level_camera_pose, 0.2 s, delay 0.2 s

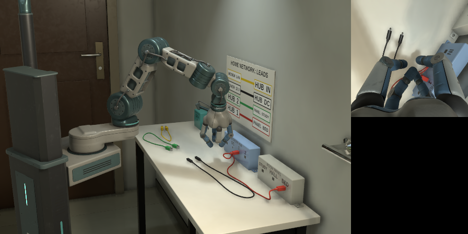R 159 578 1632, -1 97 25, 100 -1 6, 21, tips 0 -20 157, 35 0 158, 0 20 157, 12 0 137. Base. Camera 666, 0 28 96, 100 0 0
R540644658499597525600499506021t500500500i500500500m500500500r500500500 B500500500

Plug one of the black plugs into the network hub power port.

R532651659497600506591500542022t500499500i499500500
